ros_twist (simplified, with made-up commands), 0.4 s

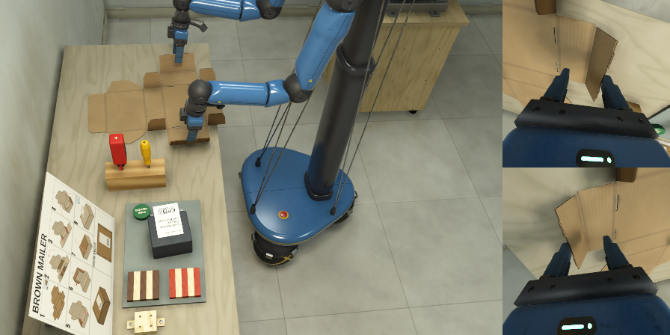R 519 -220 81, 14 18 -97, -3 98 18, 61. L 510 181 81, 14 -17 -97, -1 98 -18, 61. Base. Camera 608 1436 1463, -16 -60 -78, -98 17 7

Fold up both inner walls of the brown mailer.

right_twist: {linear: {x: -0.002, y: 0.094, z: 0.013}, angular: {x: 0.01, y: 0.01, z: 0.00}}
right_gripper: {position: 0.060}
left_twist: {linear: {x: 0.003, y: -0.094, z: 0.013}, angular: {x: -0.03, y: 0.00, z: 0.01}}
left_gripper: {position: 0.060}
cmd_vel: {linear: {x: 0.000, y: 0.000}, angular: {z: 0.000}}
